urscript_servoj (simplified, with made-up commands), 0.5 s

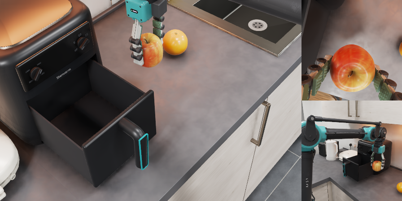R joints 3 8 96 0 90 -11, 769 -68 171, 1 0 -100, 15 -99 1, 72. Camera 222 472 819, 48 -47 -74, -73 -68 -5
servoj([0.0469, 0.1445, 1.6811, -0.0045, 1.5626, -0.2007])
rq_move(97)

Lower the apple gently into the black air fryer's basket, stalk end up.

servoj([-0.1536, 0.0529, 1.5995, 0.0023, 1.5711, 0.1394])
rq_move(105)
